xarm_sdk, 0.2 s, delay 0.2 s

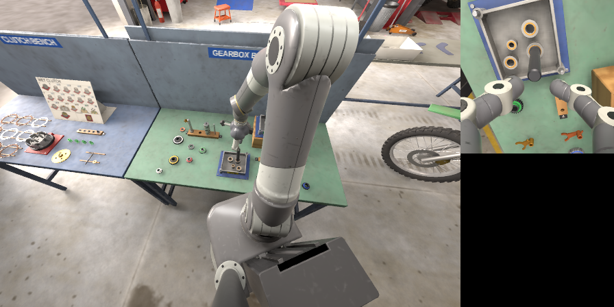R 462 -75 199, 0 -1 -100, 75 -66 1, 29, tips 0 -27 176, 30 124 157, 0 25 178, -30 122 159. Base. Head -19 58. Camera 2 134 892, 51 -17 -84, -33 -95 0
arm.set_servo_cartesian([462.4, -75.0, 198.6, 179.6, 0.0, 48.4])
arm.set_gripper_position(161)
arm.move_thumb(0.0, -27.3, 175.7)
arm.move_index(30.3, 124.4, 157.0)
arm.move_middle(0.0, 24.8, 177.9)
arm.move_ring(-30.3, 122.2, 159.3)
base.move(0.0, 0.0, 0.0)
head.move(-19.0, 57.6)

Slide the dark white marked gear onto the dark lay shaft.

arm.set_servo_cartesian([464.4, -75.0, 197.7, 179.7, 0.1, 48.4])
arm.set_gripper_position(160)
arm.move_thumb(0.0, -27.1, 175.6)
arm.move_index(30.3, 124.2, 156.8)
arm.move_middle(0.0, 24.4, 178.1)
arm.move_ring(-30.3, 125.6, 156.0)
base.move(25.4, 0.0, -0.1)
head.move(-18.9, 57.6)
